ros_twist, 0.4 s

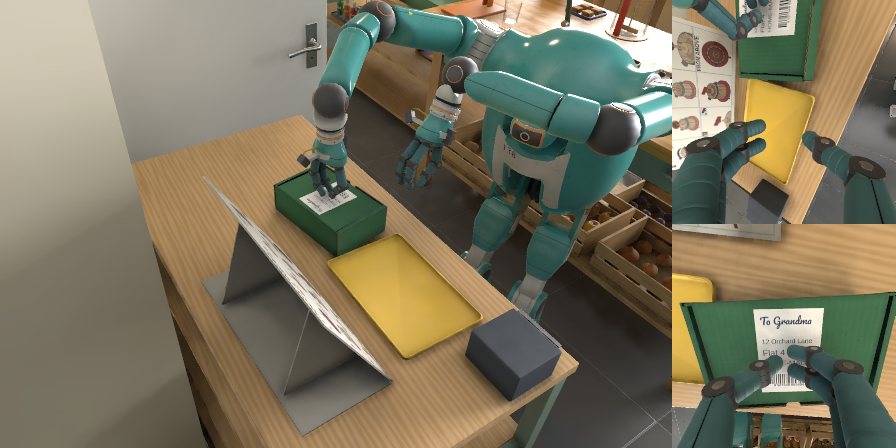R 601 -265 98, -2 -1 -100, -12 -99 1, 4, tips 0 -10 143, 12 11 145, -12 11 145. L 524 -91 175, 43 -5 -90, -89 11 -43, 39, tips 0 28 145, 12 -28 147, -12 -27 147. Base. Camera 1369 420 888, -57 -49 -65, -66 75 2

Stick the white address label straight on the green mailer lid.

right_twist: {linear: {x: 0.000, y: -0.001, z: -0.052}, angular: {x: 0.00, y: 0.00, z: 0.00}}
right_gripper: {position: 0.016}
right_thumb: {thumb_x: 0.000, thumb_y: 0.000, thumb_z: 0.000}
right_index: {index_x: 0.000, index_y: 0.000, index_z: 0.000}
right_middle: {middle_x: 0.000, middle_y: 0.000, middle_z: 0.000}
left_twist: {linear: {x: 0.000, y: 0.000, z: 0.000}, angular: {x: 0.00, y: 0.00, z: 0.00}}
left_gripper: {position: 0.039}
left_thumb: {thumb_x: 0.000, thumb_y: 0.000, thumb_z: 0.000}
left_index: {index_x: 0.000, index_y: 0.000, index_z: 0.000}
left_middle: {middle_x: 0.000, middle_y: 0.000, middle_z: 0.000}
cmd_vel: {linear: {x: 0.000, y: 0.000}, angular: {z: 0.000}}
